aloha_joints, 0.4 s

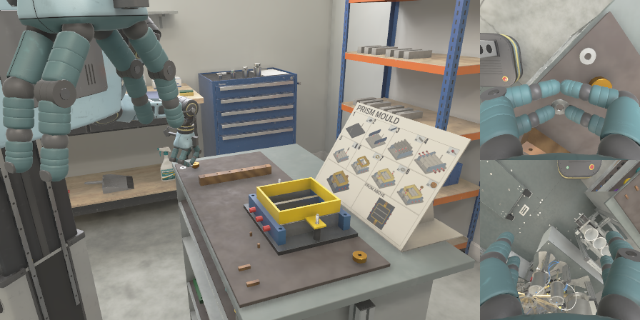R joints -43 133 60 104 -59 90 138, 427 -196 455, 0 0 -100, 0 100 0, 112, tips 19 -66 131, 19 66 131, -19 66 131, -19 -66 131. L joints -49 5 72 92 -139 82 19, -92 590 39, -11 0 -99, -1 100 0, 0, tips 19 7 108, 19 -7 108, -19 -14 109, -19 14 110. Torso joints 886. Base. Camera 658 -402 539, -44 82 -37, 89 46 -3
[-0.849, 0.094, 1.254, 1.598, -2.421, 1.437, 0.327, 0.00, 0.019, 0.007, 0.108, 0.019, -0.007, 0.108, -0.019, -0.014, 0.109, -0.019, 0.014, 0.110, -0.753, 2.315, 1.048, 1.813, -1.025, 1.570, 2.416, 1.00, 0.019, -0.066, 0.131, 0.019, 0.066, 0.131, -0.019, 0.066, 0.131, -0.019, -0.066, 0.131, 0.886, 0.000, 0.000, 0.000]

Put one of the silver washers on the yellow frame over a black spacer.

[-0.871, 0.131, 1.191, 1.943, -2.409, 1.642, 0.377, 0.00, 0.019, 0.007, 0.108, 0.019, -0.007, 0.107, -0.019, -0.010, 0.107, -0.019, 0.010, 0.108, -0.754, 2.318, 1.048, 1.811, -1.025, 1.570, 2.415, 1.00, 0.019, -0.066, 0.131, 0.019, 0.066, 0.131, -0.019, 0.066, 0.131, -0.019, -0.066, 0.131, 0.886, 0.000, 0.000, -0.001]
